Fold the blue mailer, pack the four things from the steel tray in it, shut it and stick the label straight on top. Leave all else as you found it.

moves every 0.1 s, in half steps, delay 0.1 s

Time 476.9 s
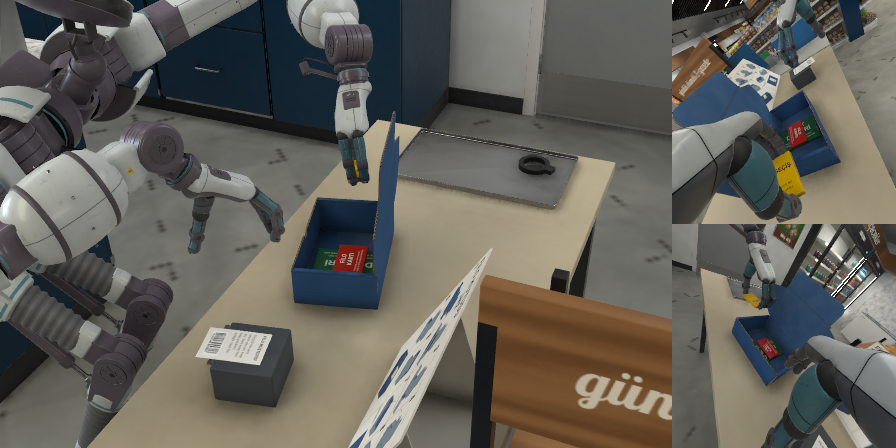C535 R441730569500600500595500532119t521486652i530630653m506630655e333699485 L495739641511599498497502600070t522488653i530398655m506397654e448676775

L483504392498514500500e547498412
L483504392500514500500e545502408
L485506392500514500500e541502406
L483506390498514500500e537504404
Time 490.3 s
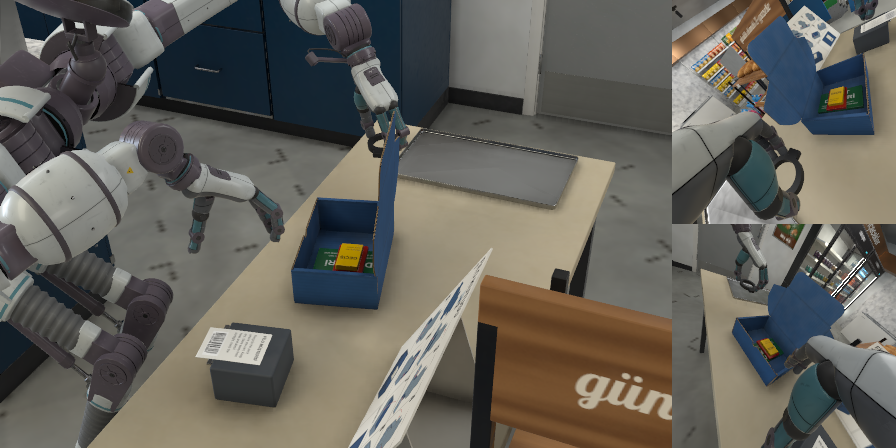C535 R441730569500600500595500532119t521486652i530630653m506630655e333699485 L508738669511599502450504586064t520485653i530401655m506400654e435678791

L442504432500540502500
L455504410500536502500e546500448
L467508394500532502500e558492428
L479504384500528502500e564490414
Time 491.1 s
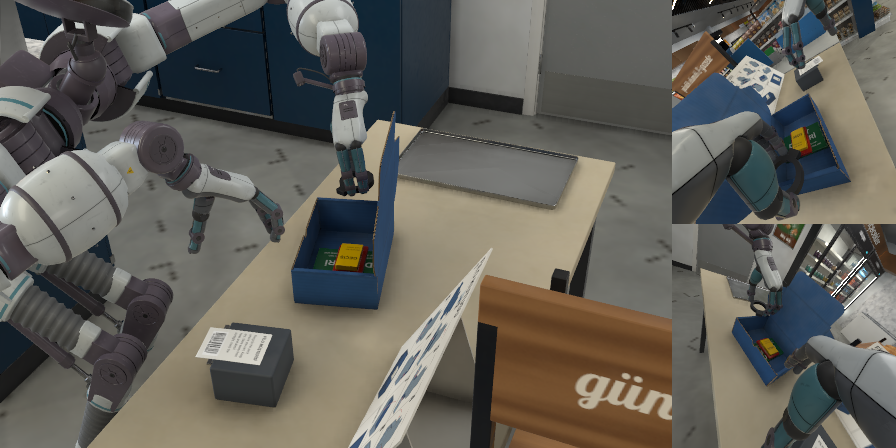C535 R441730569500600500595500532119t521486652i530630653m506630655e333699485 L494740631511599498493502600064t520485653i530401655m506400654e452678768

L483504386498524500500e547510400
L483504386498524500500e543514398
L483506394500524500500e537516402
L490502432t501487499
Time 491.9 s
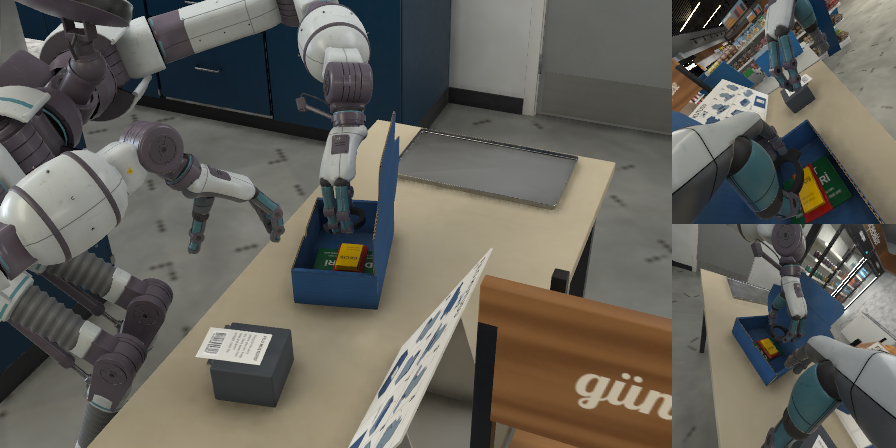C535 R441730570500600500595500532119t521486652i530630653m506630655e333699485 L489741602510599496515503599064t521485653i530401655m506400654e465681739

L504534496
L508568496e508530492
L506586498e508534494
L504572500
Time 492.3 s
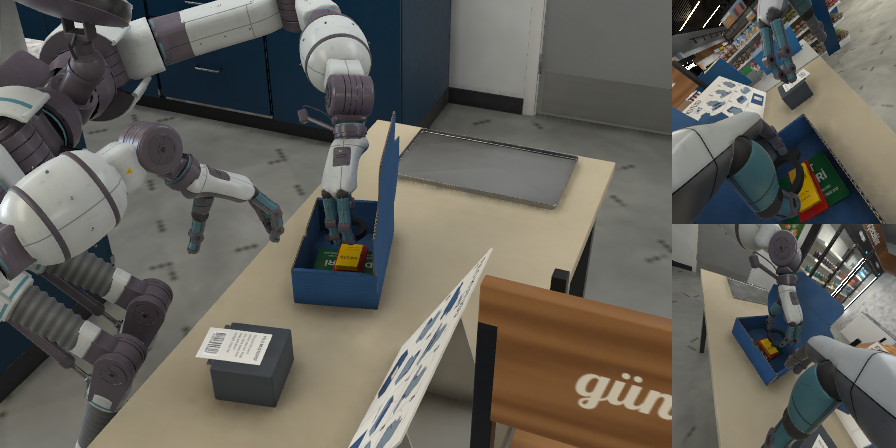C535 R440730569500600500595500532119t521486652i530630653m506630655e333699485 L490750602510599496515503599064t521485653i530401655m506400654e466684739

L498552500
L498536500
L498518500
hold
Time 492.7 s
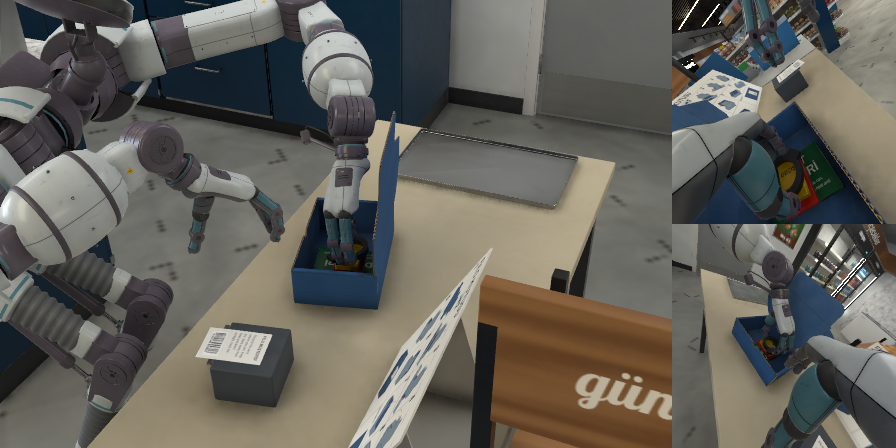C535 R441730569500600500595500532119t521486652i530630653m506630655e333700485 L490760602510599495515503599064t521485653i530401655m506400654e467690738

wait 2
Lt500494500i500504500m500503500
Lt501500500i500501500m500501500
Lt500501500i500499500m500499500
hold
Lt499500500i500499500m500499500
Lt500501500i500498500m500498500
Lt500505500i500494500m500495500
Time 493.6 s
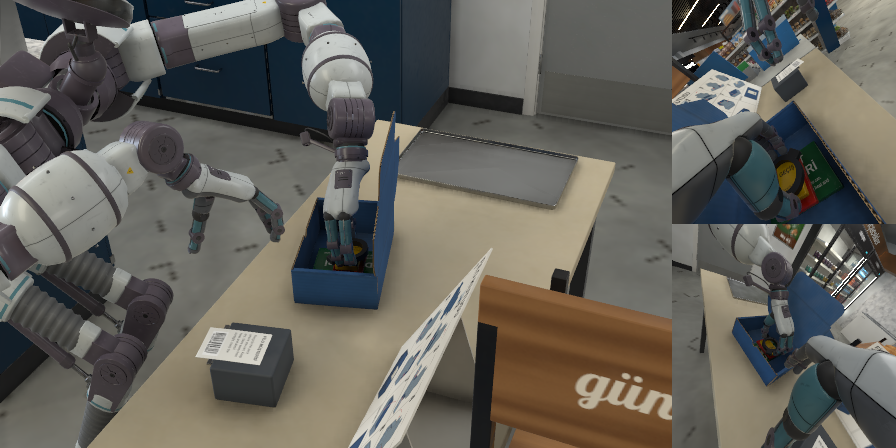C535 R441730569500600500595500532119t521486652i530630653m506630655e333700485 L490760602510599495515503599068t521487653i530399655m505398655e467690738

Lt500506500i500492500m500493500
Lt500504500i500494500m500495500
Li500498500
hold
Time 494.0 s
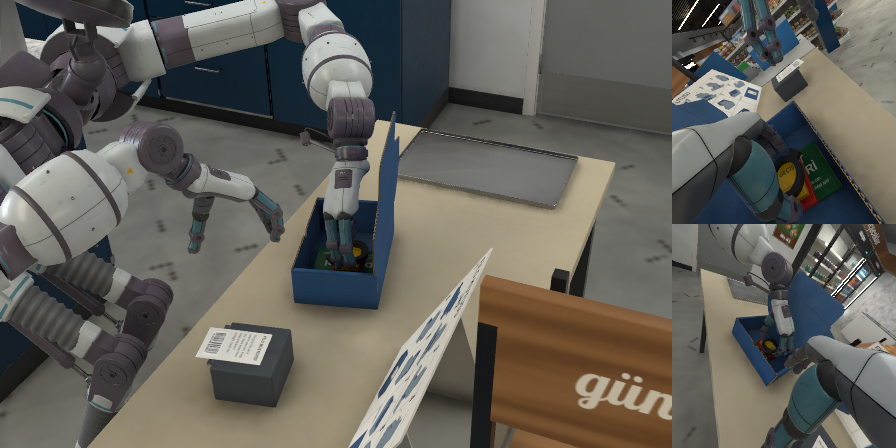C535 R441730569500600500595500532119t521486652i530630653m506630655e333700485 L490760602510599495515503599080t521492653i530392655m505392655e467690738

hold
L498456502t501496500i500502500m500504500e496474500
L494414504t501492500i500506500m500507500e490454510
L494386514500494504500t500489500i500509500m500510500e486446520
L492402530500488508500t500489500i500511500m500511500e482458532
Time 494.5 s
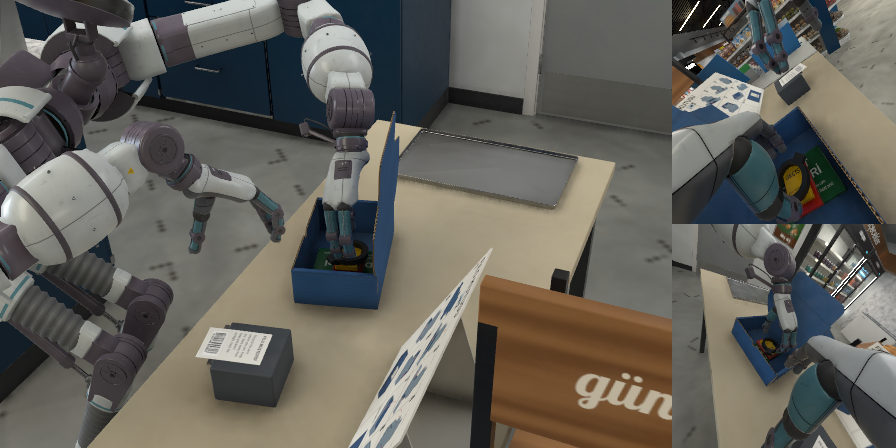C535 R441730569500600500595500532119t521486652i530630653m506630655e333699485 L490751602511599495515503599074t521489653i530394655m505395655e466685739

L500428552498480514500t500490500i500511500m500511500e476470556
L504458570496474518500t500491500i500511500m500511500e472486572
L506472578494468522500t500491500i500511500m500511500e468490578
L504478580494466522500t500491500i500511500m500511500e464496582
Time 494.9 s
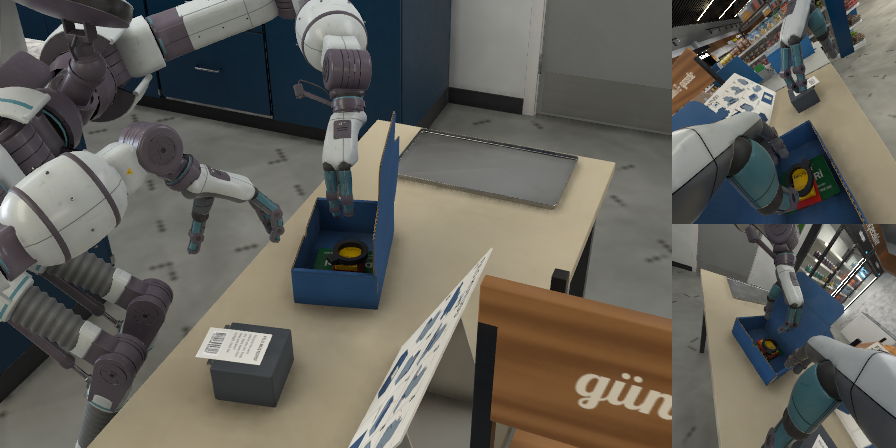C535 R441730569500600500595500532119t521486652i530630653m506630655e333699485 L489736611503600495502505600048t522477653i530408655m505409655e462679749

L504480580496468522500t500491500i500506500m500506500e462498580
L504480580496468522500t500501500m500501500e460496574
L506478578496468522500t500492498i500508498m500504498e456492574
L504480580496468520500t500499500i500502500m500501500e454496572
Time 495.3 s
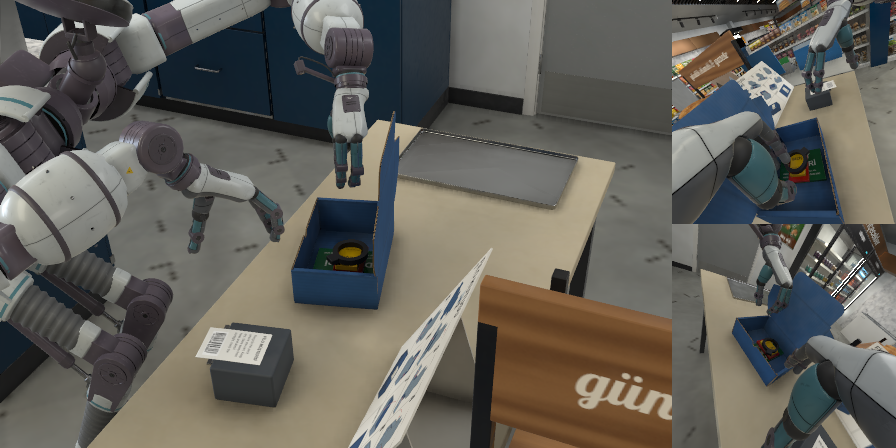C535 R441730569500600500595500532119t521486652i530630653m506630655e333699485 L489732627489599490478508597029t522468653i530417655m505418655e454678765

L504478580494468520500t500499500e452498570
L504480580494468522500t501493499i500504499m500503500
L504480580496468522500t500500501i500499500m501500500
L504482580496468522500t500499500
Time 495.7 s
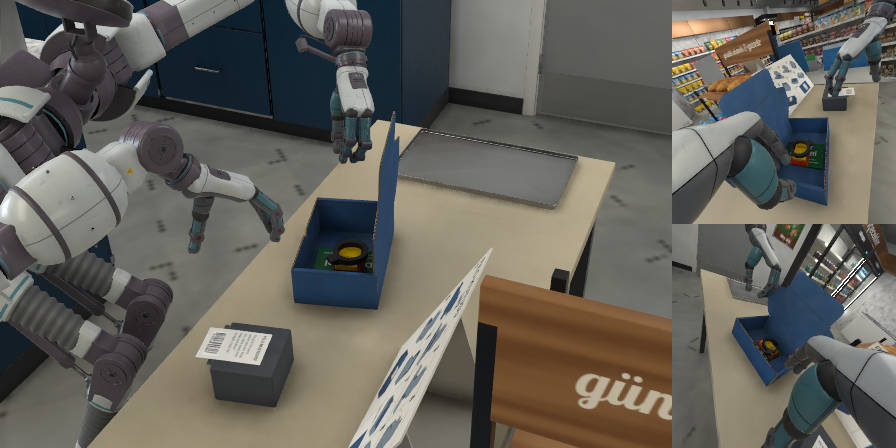C535 R441730569500600500595500532119t521486652i530630653m506630655e333699485 L490727643478596482456507589024t522465653i530421655m505420655e444678780

L504480580496468520500m500498500e446504560
L504480574496470518500e448502554
L502486548498480512500e468498530
Le488496510
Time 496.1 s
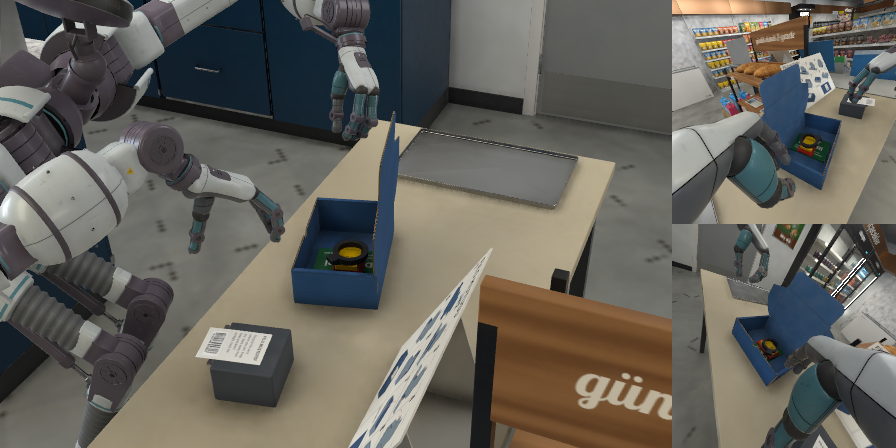C535 R441730569500600500595500532119t521486652i530630653m506630655e333699485 L490723659470591473436502577024t522464653i530420655m506420654e433679793

hold
hold
L500500500
B500499500
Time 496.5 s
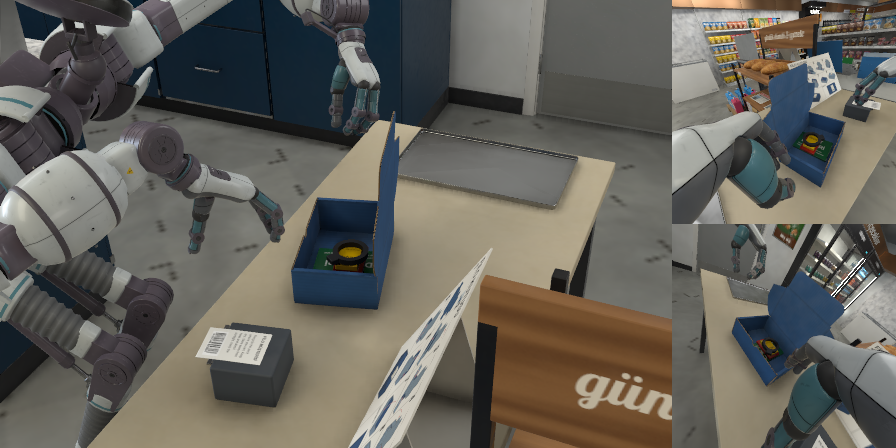C535 R441730569500600500595500532119t521486652i530630653m506630655e333699485 L490723661469591472433500575024t522464653i530420655m506420654e432679794

B498497500
B496493499
B493488499
B491484498
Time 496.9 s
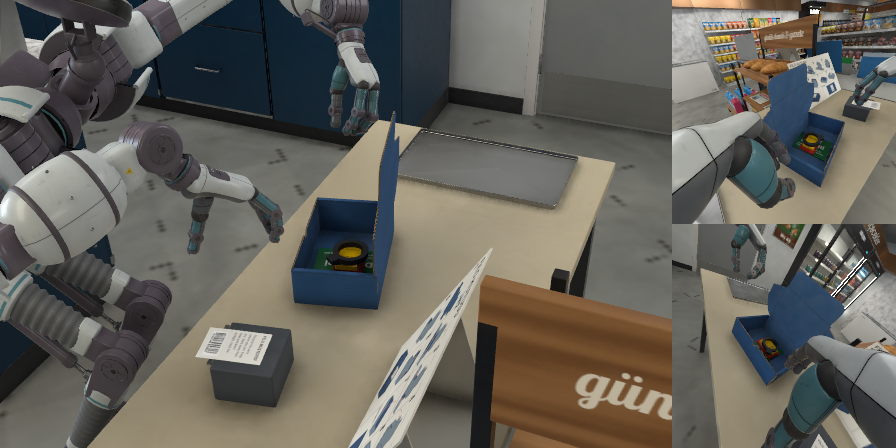C535 R440730569500600500595501532119t521486652i530630653m506630655e332699484 L490723660469591472434500575024t522464653i530420655m506419654e431679793

B489481498
B487477497
B485474497
B483471497
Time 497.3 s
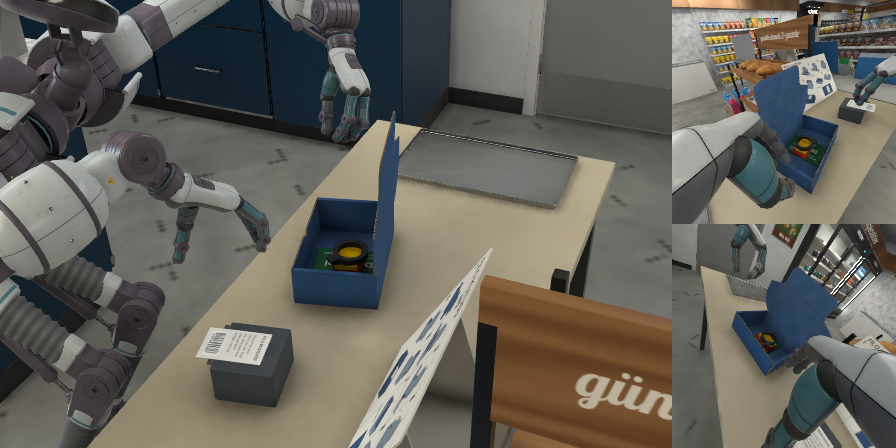C535 R434730561500600500595500531119t521486652i530630653m506630655e326699477 L484723652469591472434500575024t522464653i530420655m506419654e427679786

B482468497
B481466497
B479464496
B478462496
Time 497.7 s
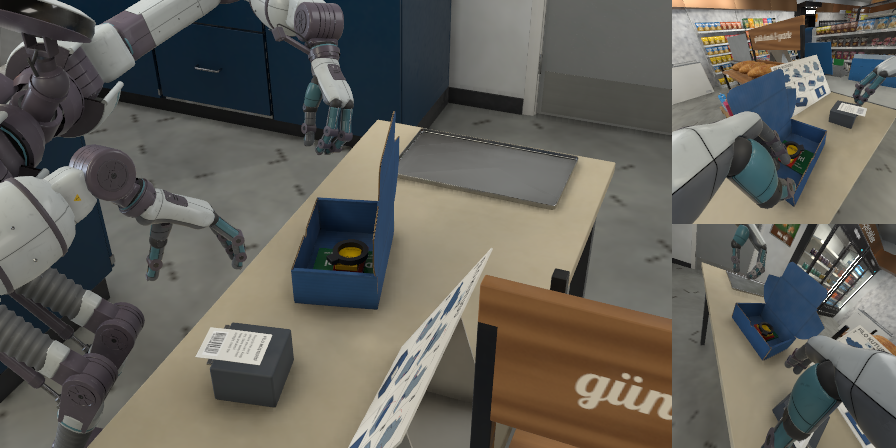C535 R424730549500600500595500530119t521486652i530630653m506630655e315699465 L475722639468591472435500576024t522464653i530420655m506419654e419679773

B477460496
B477459496
B476459495
B476459495
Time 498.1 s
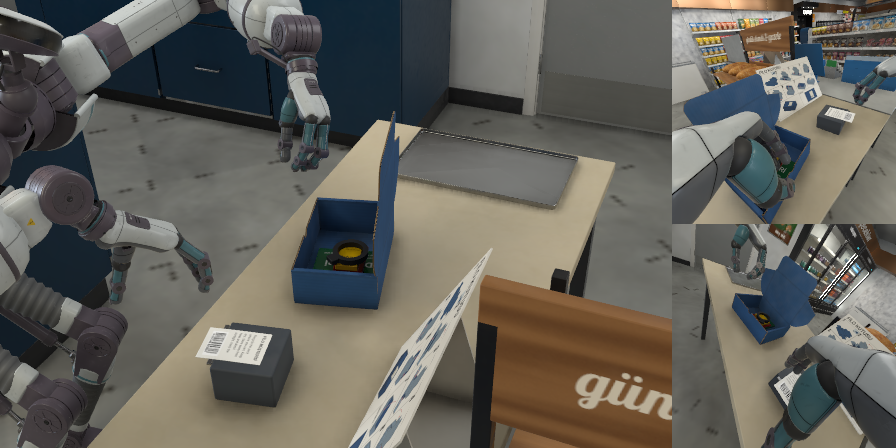C535 R411730533500600500596500529119t521486652i530630653m506630655e301699451 L463722623468591473436500577024t522464653i530420655m506419654e409679758

B476459496
B477459496
B477460496
B478461496
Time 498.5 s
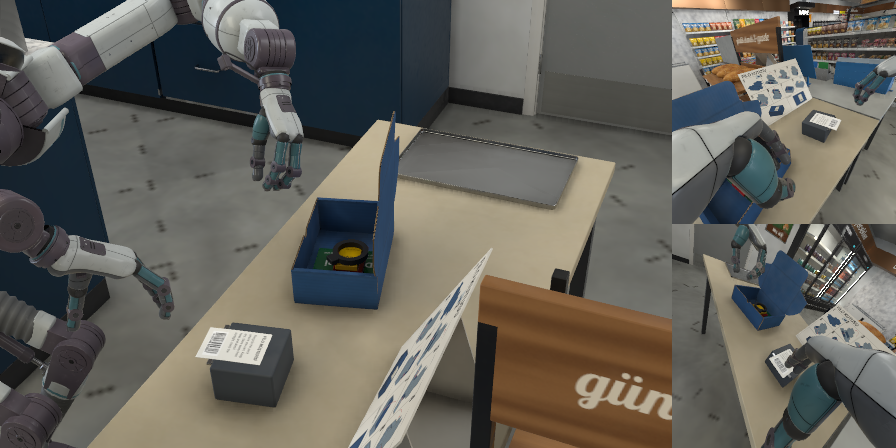C535 R397730517500600500596500528119t521486652i530630653m506630655e287699436 L451722606468591473437500577024t522464653i530420655m506419654e398679742

B479463496
B480466496
B482468497
B483471497
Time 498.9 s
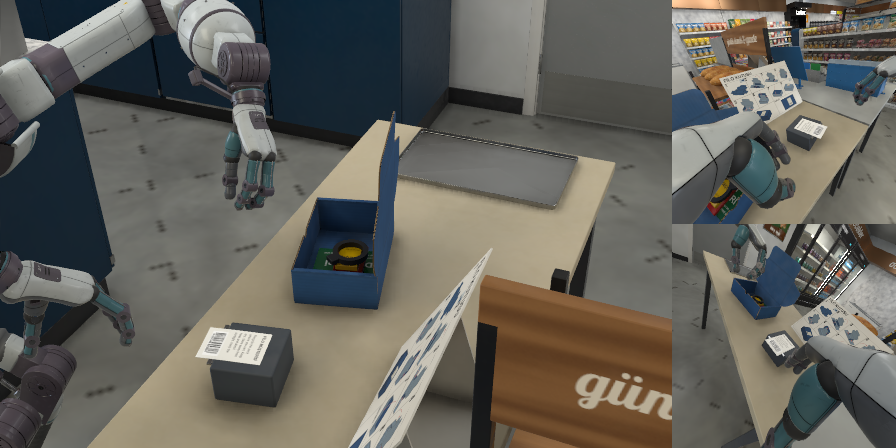C535 R385730502500600500596500527119t521486652i530630653m506630655e273699423 L439722591468591474438500578024t522464653i530420655m506419654e388679727

B485474498
B487477497
B489480498
B491484498
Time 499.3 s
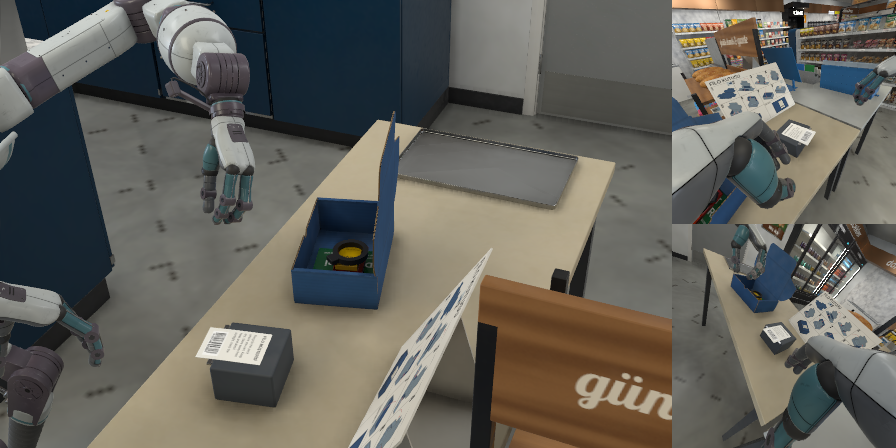C535 R376730492500600500596500526119t521486652i530630653m506630655e264699414 L431722580467591474438500578024t522464653i530420655m506419654e380679717

B493489499
B496493499
B498496500
hold
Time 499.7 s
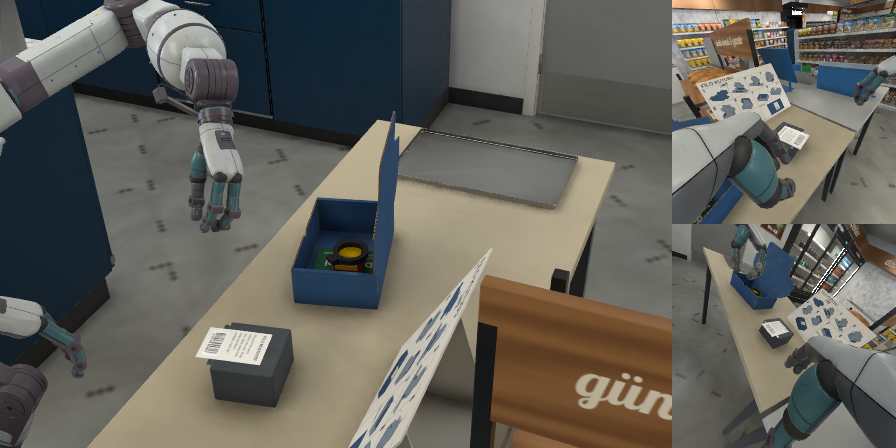C535 R371730487500600500597500526119t521486652i530630653m506630655e259699409 L427722575467591474438500579024t522464653i530420655m506419654e377679712

hold
hold
hold
R538498518510504500500t500503501i500493501m500498500 L532478514504488492500t500499500i500502500m500502500
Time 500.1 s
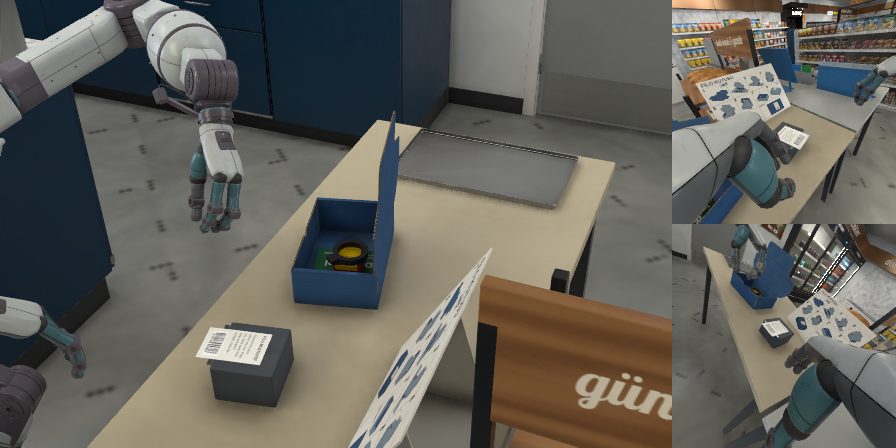C535 R372730487500600500597500526119t521486652i530630653m506630655e259699409 L427723575467591474438500579024t522464653i530420655m506419654e377679712

R576494538520510500500t500506501i500490501m500494499 L564458528506474484500t500496499i500503499e490492508
R598494547524512500500t500509502i500488501m500491500 L586446538508466478500t499500500i500501500m500501500e490488506
R600496549524512500500t500510501i500490500m500490500 L588452537508466478500t500498500i500502500m500501500e498500502
R598494549526512500500t500511500i500490500m500489500 L584446536510466478500t501492498i499506499m500503499e500488496
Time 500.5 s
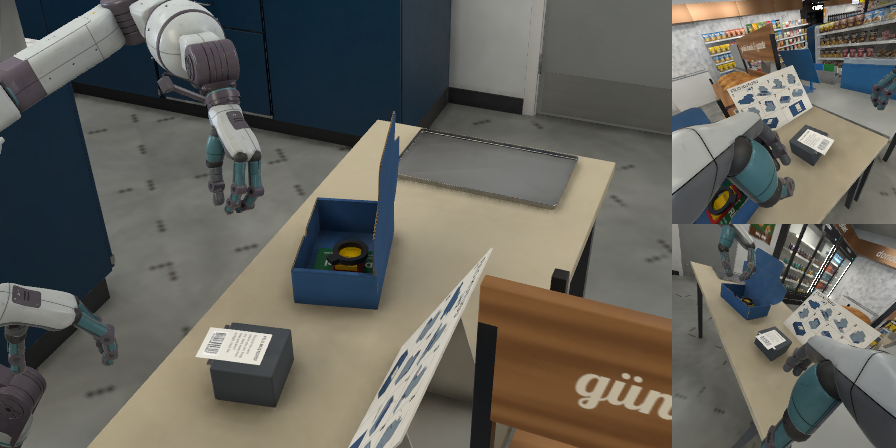C535 R386729494500599512598498520107t522493653i530618655m506623654e271695409 L440715580481595473426504567020t521462652i530421654m506421654e375677713

R596494547526512498500t500510500i500490500m500489500 L582446534510466478500t500501501i500501500m500501500e504494494
R596494545526512498500t500509500i500489500m500489500 L582444534510466476500t500500501i500501500m500501500e506494492
R596496547526512498500t500509500i500489500m500489500 L584448536510466476500t499504502i500497501m500499501e508490488
R598494549526512498500t500510500i500489500m500489500 L586448536510466476500t500502500e512486482
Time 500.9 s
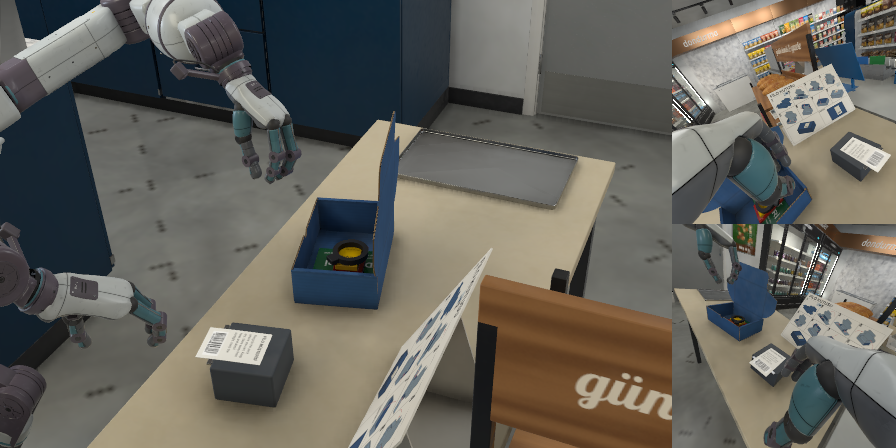C535 R405728505500595530599496511081t522506654i530604655m506609655e289691411 L457704587501597477414513549017t522461653i530424654m506423654e376676711

R596496549526512498500t500509500i500489500m500489500 L584448534510466476500i500498500m500499500e518494478
R596494547526512496500t500509500i500489500m500489500 L584448534508466476500e518490476
R596496547526514498500t500509500i500489500m500489500 L586450534510466476500e518478470
R596496547526514498500t500509500i500489500m500489500 L588450529510468480500e518472466
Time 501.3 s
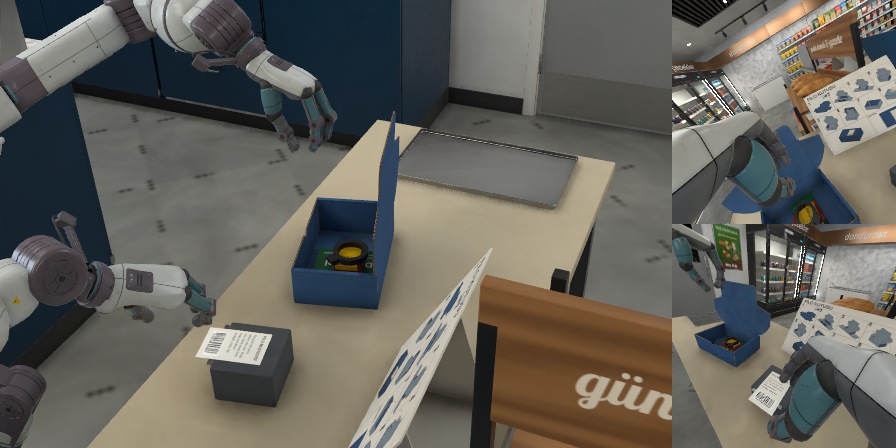C535 R425727516504589546600494503055t522517654i530590655m506595655e306690415 L475694595520597485407524529020t522462653i530422654m506422654e379674707

R596496547526512498500t500510500i500495500m500489500 L594456523510472484500e528472452
R598496547526512496500t500511500i500495500m500495500 L606474511508480496500e540476434
R598496547526514498500t500511500m500495500 L614488497508488508500e550482416
R598498549526514498500t500504499i500495499m500498499 L620500487506494516500e557488398
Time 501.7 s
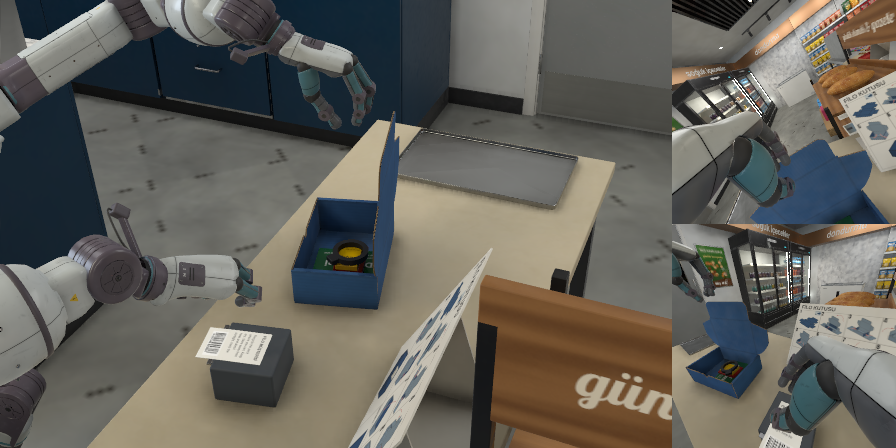C535 R444725526508579560600495494033t522529654i530582655m506584655e322691421 L495686599527596494405528515020t522463653i530422654m506422654e385669698

R598496547526514498500t501514496i500489497m500492498 L612504483504498518500e555490392
R596496549526514498500t500502500i500500501m500498500 L572504488502500512500
R594496549526514498500t500505499i500499500e570516548 L528500496
R592494551526514498500t501511497i500495498m500497499
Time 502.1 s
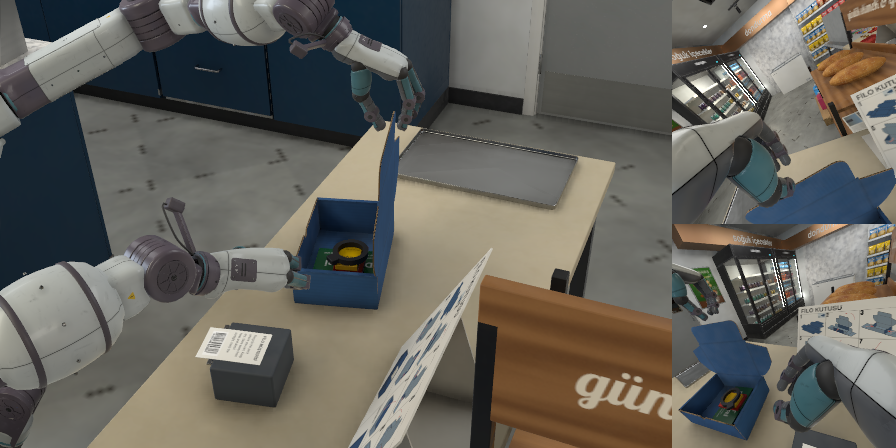C535 R464725536513568572599497485019t522538652i530576654m506579654e337694430 L513687596516599497402516515020t522463653i530422654m506422654e395667678

R594492551524512498500t499498501i500503500m500501500
R600494541522512498500e570524560
R606494529518510498500m500503501e568516564 L502504496
R608488517e566514568
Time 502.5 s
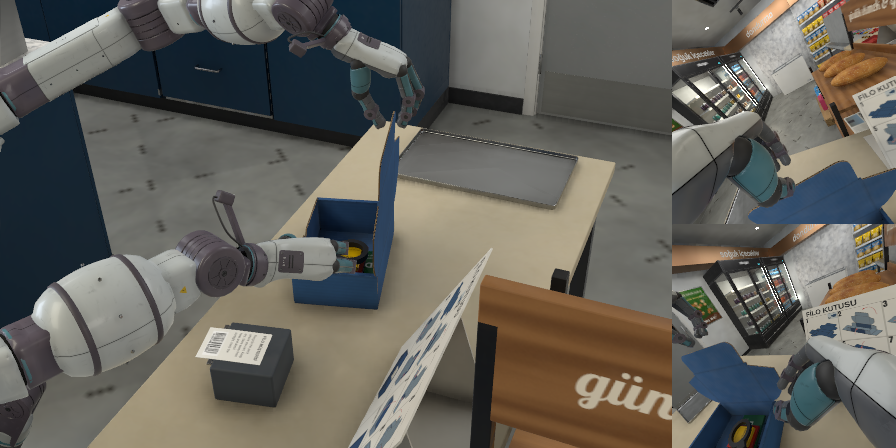C535 R484723547519556581597500477021t521538653i530579654m506579654e351698441 L513687597517598497403517514020t522463653i530422654m506422654e395667678

R602484509504504498500t500499500e560512568
R566488502
hold
hold
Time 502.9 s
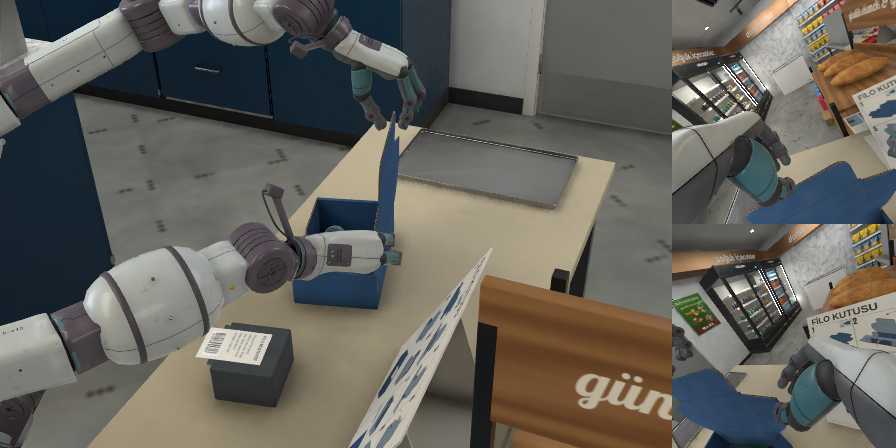C535 R501721549520553582597501476024t521536653i530580654m506580654e363701454 L513687597517598497403517514020t522463653i530422654m506422654e395667678

hold
hold
R502500502e502510502
Re502530502
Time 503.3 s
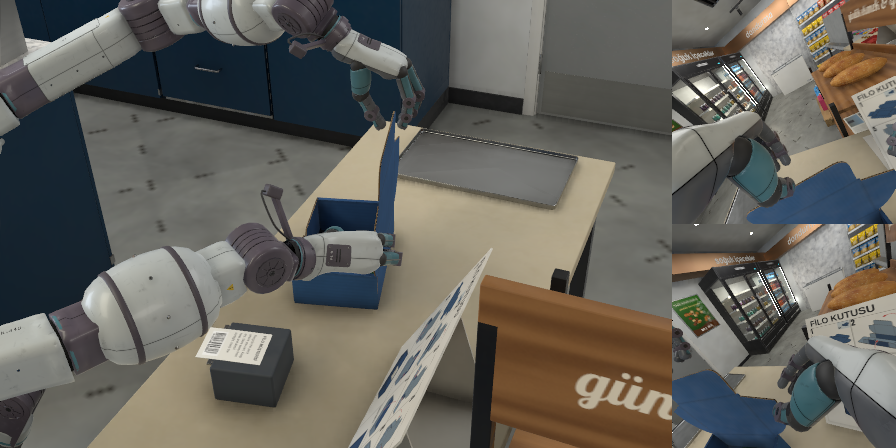C535 R500721548521553582597500475024t521536653i530580654m506580654e363701454 L513687597517598497403518514020t522463653i530422654m506422654e395667678

Re504546504
Re502552504
Re504552508
R500502500e504546508
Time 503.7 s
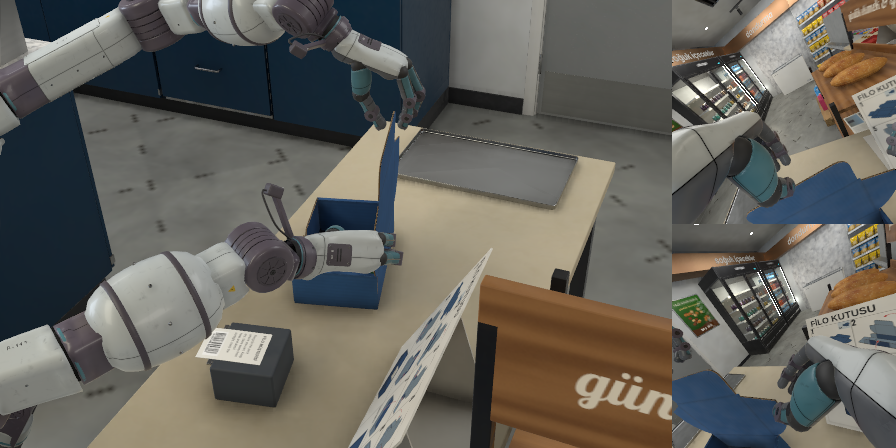C535 R501720548521553582597500475024t521536653i530580654m506580654e363708454 L513687597517598497403517514020t522463653i530422654m506422654e395667678

Re500530504
hold
hold
hold
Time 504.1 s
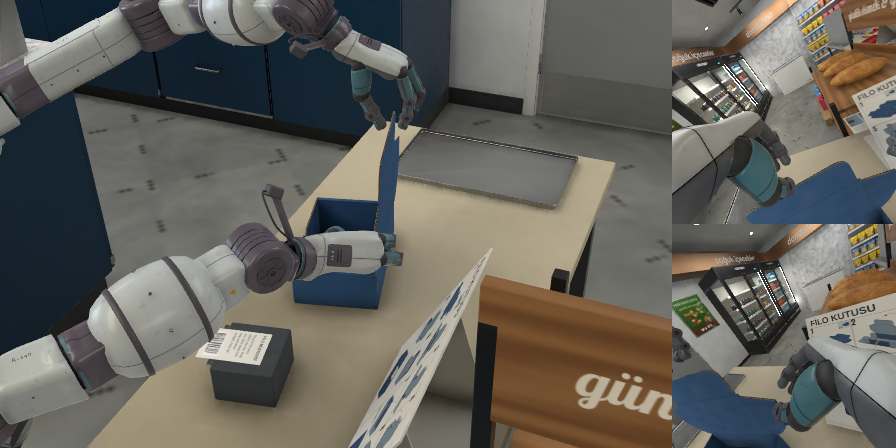C535 R501721548521553582597500475024t521536653i530580654m506580654e364714455 L513687597517598497403517514020t522463653i530422654m506422654e395667678

hold
hold
L498520500
L494540502
L492554502
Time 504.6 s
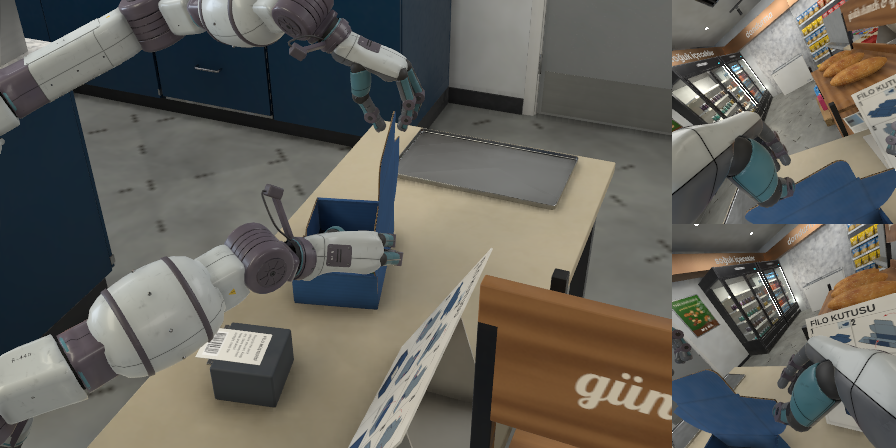C535 R501721548521553582597500475024t521536653i530580654m506580654e364714455 L512689596517598497403517515020t522463653i530422654m506422654e395667678

L492548504
L494532500
L496512500
hold
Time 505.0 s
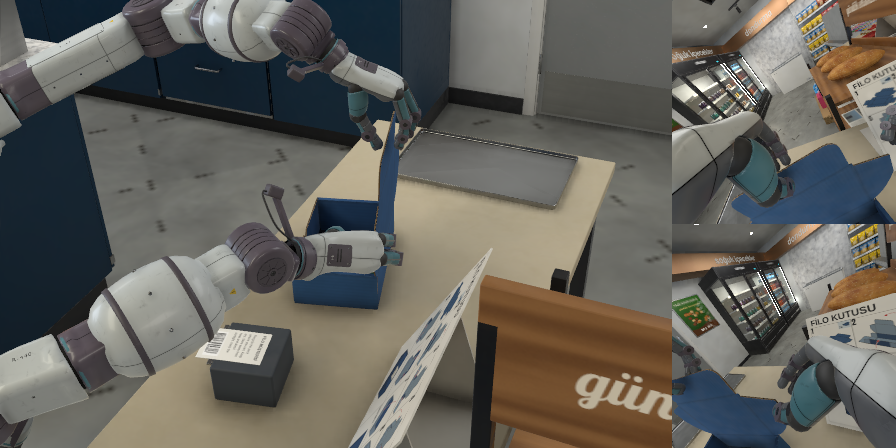C535 R501721548521553582597500475024t521536653i530580654m506580654e364714455 L511698597517598497403518514020t522463653i530422654m506422654e395672682

hold
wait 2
Lt500499500i500501500m500502500
Lt500496500i500504500m500505500
hold
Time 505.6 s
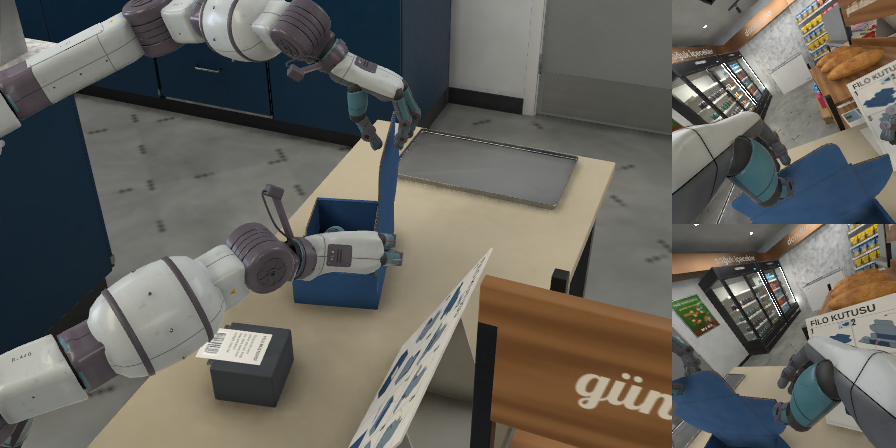C535 R501721548521553582597500475024t521536653i530580654m506580654e364714455 L511697597517598497403517514020t522462653i530422654m506422654e395672682

Lt500496500i500504500m500505500
Lt500497500i500504500m500505500
Lt500497500i500504500m500505500
Lt500497500i500505500m500505500
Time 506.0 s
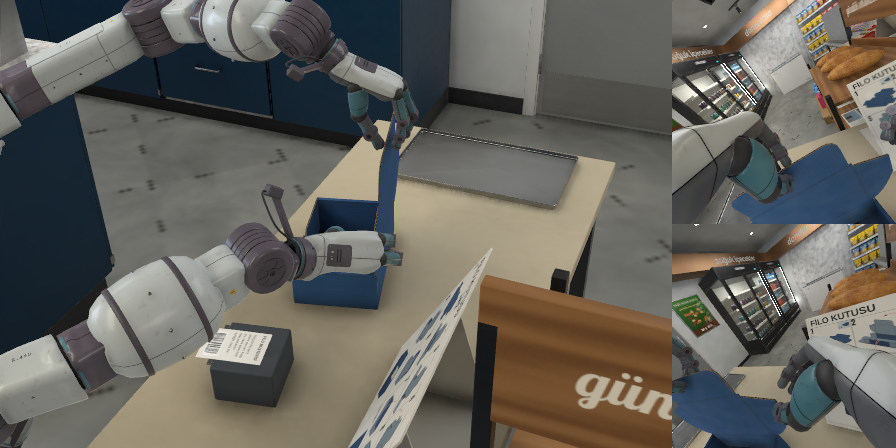C535 R501721548521553582597500475024t521536653i530580654m506580654e364714455 L511697597517598497403517514010t522458653i530427655m506428654e395672682

Lt499496500i500505500m500505500
Li500505500m500504500
Lt500501500i500502500m500501500
Lt501496499i500502499m500501499
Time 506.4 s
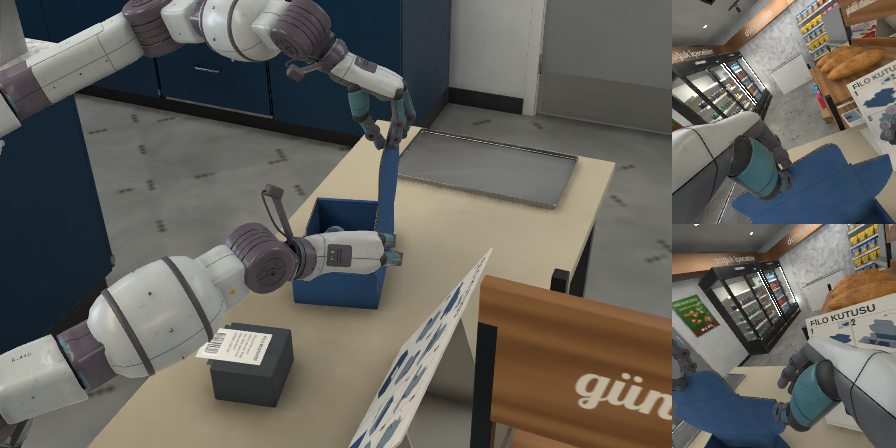C535 R501721548521553582597500475024t521536653i530580654m506580654e364714455 L511697597517598497403517514001t521455653i530433655m506433655e395672682

Lt501492497i500504498m500503498
Lt501489496i500505497
Lm501504498
Lt501490497i499506498m501505498
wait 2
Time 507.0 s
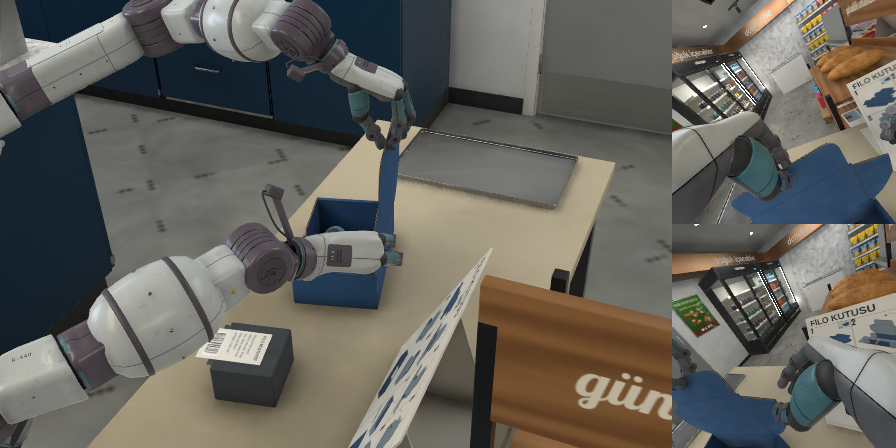C535 R501721548521553582597500475024t521536653i530580654m506580654e364714455 L511698597517598497403517515000t522453652i530434654m506434654e395672682

Li500505498
L496500500500500498500
L476500504498500484500e478496540
L454502508496500470500
L446504510494500462500
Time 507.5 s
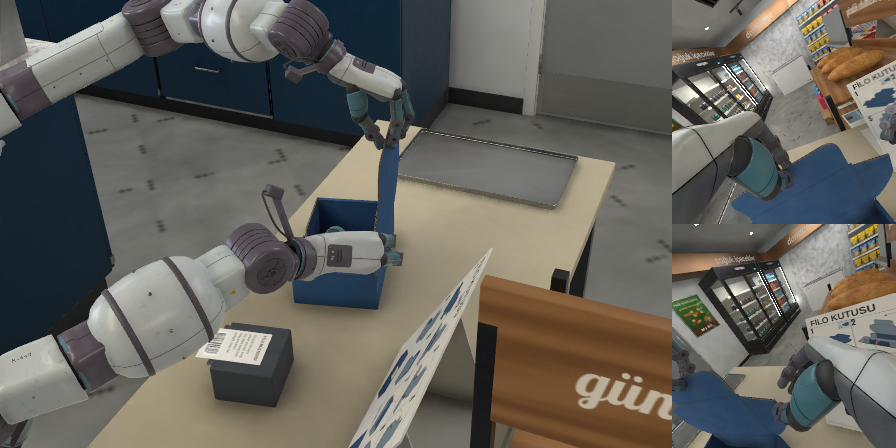C535 R501721548521553582597500475024t521536653i530580654m506580654e364714455 L510698597521598497403521514000t522453652i530435654m506434654e394672685

L454508508494500460500
L468510504494500462500
R502502498 L478514500494500462500
L486514500494500462500e484542536
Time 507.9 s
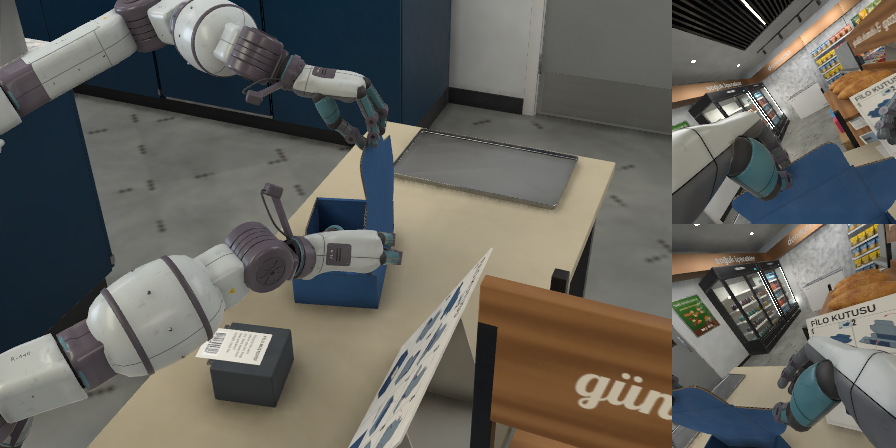C535 R500720549521553582597500475024t521536653i530580654m506580654e364714455 L501698599547588493413547513000t522453652i530434654m506434655e386677700

L492520500494500462500e488546530
L498530500494500460500e494552522
L502542500494500460500
L504556498496500462500
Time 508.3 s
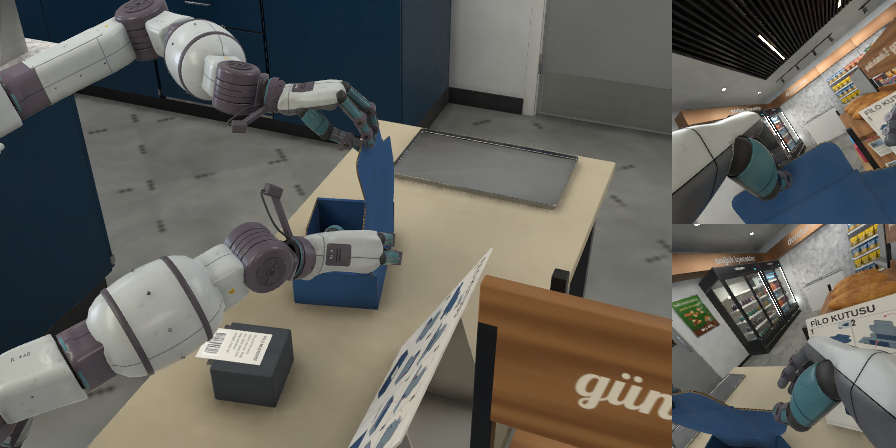C535 R500720548521553582597500475024t521536653i530580654m506580654e364715455 L500699599569572490429570510000t522452652i530432654m506432655e383686706

L506568500496500462500
L506580500496500462500
L508584500494500462500e508580494
L512576498494500460500e512570486
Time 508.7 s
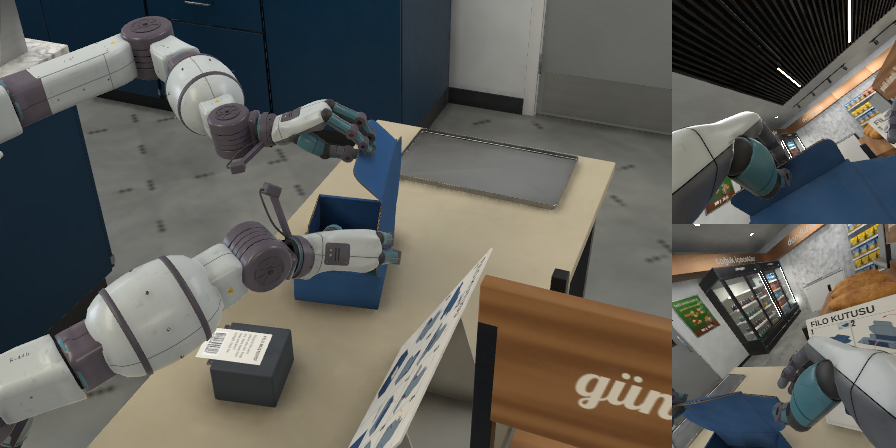C535 R500720548521553582597500475024t521536653i530580654m506580654e364715455 L499707599586550487450586508000t521449651i530430655m506430656e383700709

L514570498494500460500t501492498m500507497
L514572498494500462500
L514566498494498466500
L514558498496498474500i500507498m501506498
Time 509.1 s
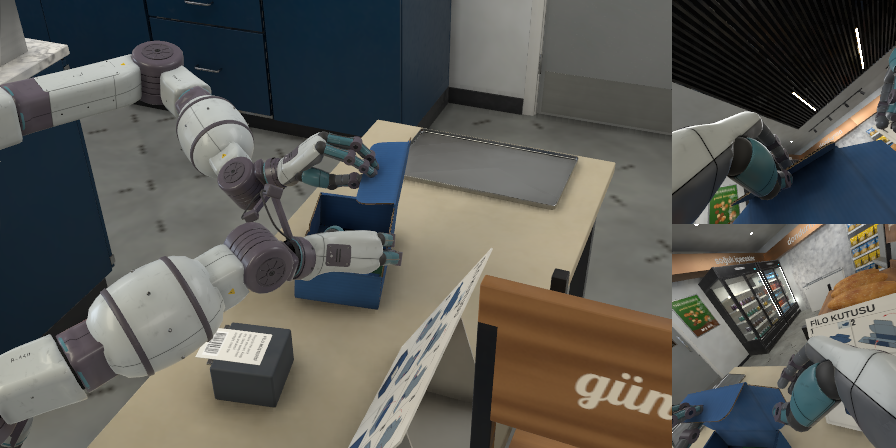C535 R500720548521553582597500475024t521536653i530580654m506580654e364714455 L501718599596525485476597504001t521453653i530431655m505431656e385714706

L514550498498500482500e516532472
L510536498e510518482
L508524498e504506492
Lm500510496
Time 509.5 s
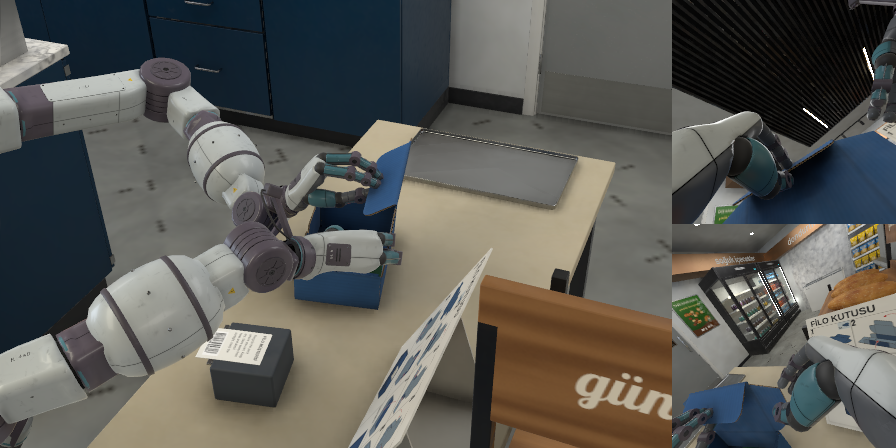C535 R500720548521553582597500475024t521536653i530580654m506580654e364714455 L503724598599508485492600501006t522454653i530429656m506427657e387721702

hold
hold
hold
Lt501491497i500507498m501508497
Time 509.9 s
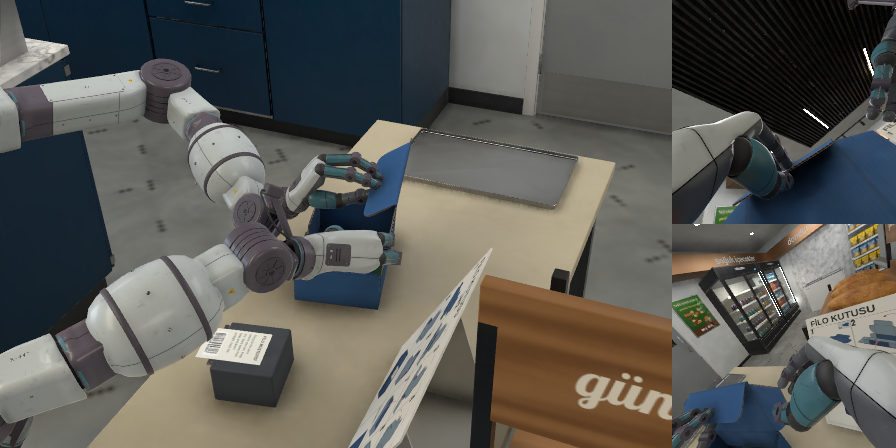C535 R500720548521553582597500475024t521536653i530580654m506580654e364714455 L503724598599508485492600501006t521454653i530429656m505427657e388721701

Lt500497499i500502499m500503499
Lt500501500i500499500m500499500
hold
Lt500501500
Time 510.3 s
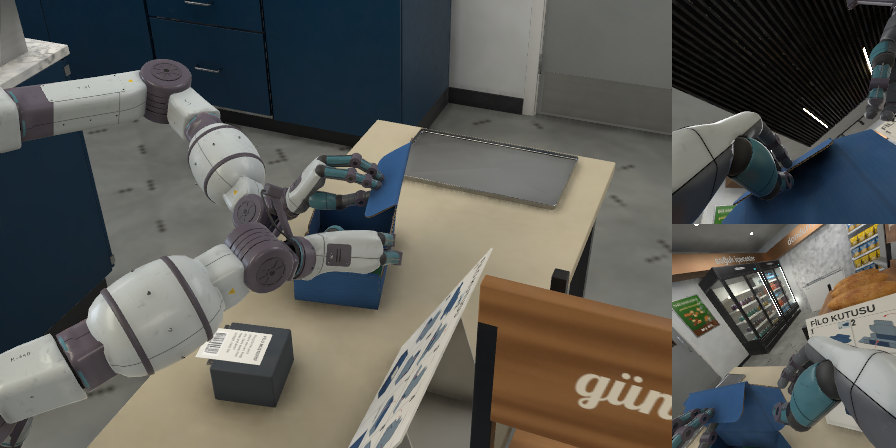C535 R500720548521553582597500475024t521536653i530580654m506580654e364714455 L503725598598509485491600501009t521455653i530426656m505424658e387721702

Lt500501500i500501499m500501499
Lt500504500i500499499m500499499
Lt500506500i500495499m500495498
L504506500t500505500i500496499m501497497
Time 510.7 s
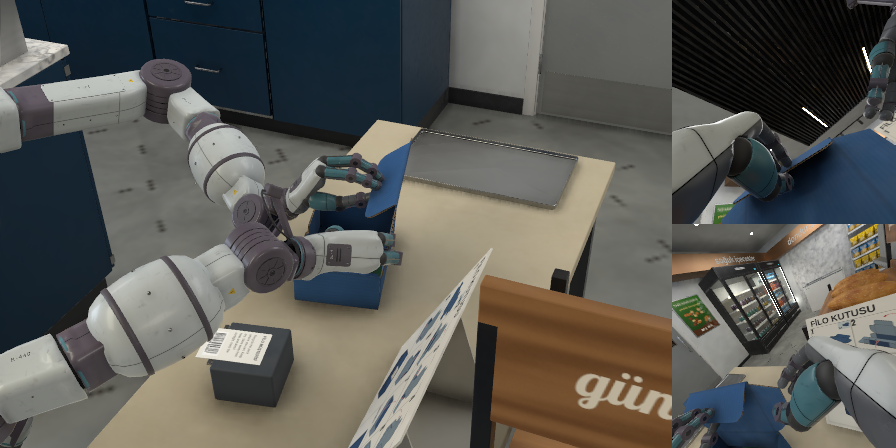C535 R500720548521553582597500475024t521536653i530580654m506580654e364714455 L503725598598510485490600501014t521458653i530424656m505422657e387721702

Lt500502500i499498499m501500497
Li499501498m501503497
Lt500499500i500503499m500504498
Li500504499m500505498
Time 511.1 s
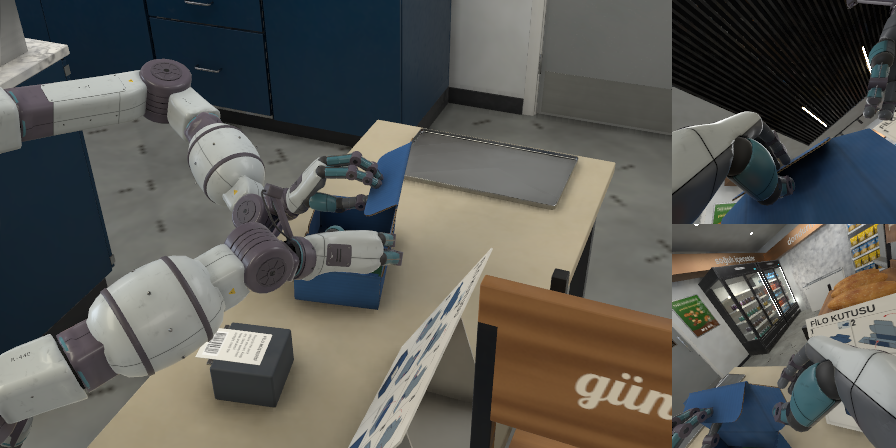C535 R500720548521553582597500475024t521536653i530580654m506580654e364714455 L503726598598510485490599501020t521461653i529420654m506420654e387721702

hold
Li500504500m500505499
Lm500505499
Lm500505499
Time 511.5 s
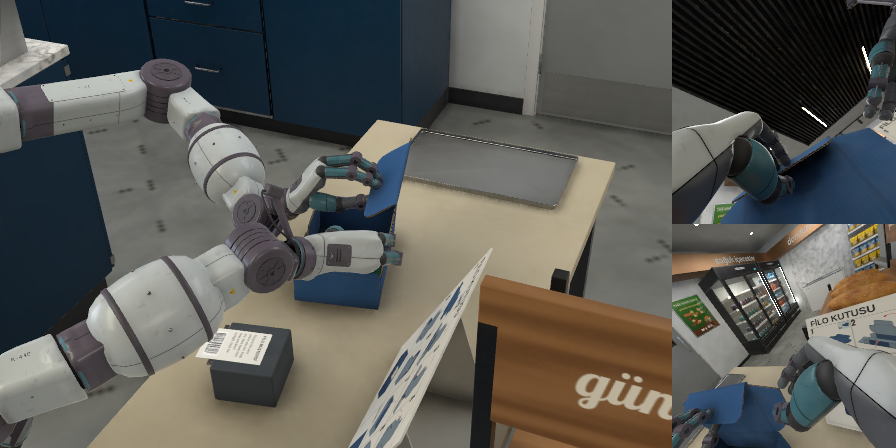C535 R500720548521553582597500475024t521536653i530580654m506580654e364714455 L503726598598510485490599502017t521460653i530423654m506422654e387721702

Li500502499
Li500501499
L494494502500498504500t500504500i500497500m500499500
L476478504502498510500i500496500
